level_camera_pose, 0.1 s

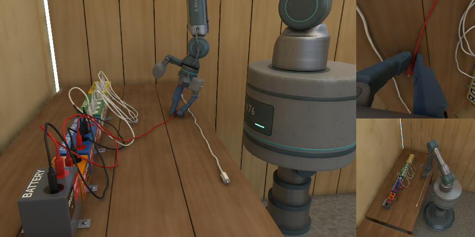R -15 367 1096, -34 94 -3, -88 -31 36, 11. Base. Camera 1160, 0 34 94, 100 0 0
R496592524466594497412469536011 B500500500

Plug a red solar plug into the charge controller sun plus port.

R496587523465593495413469537000
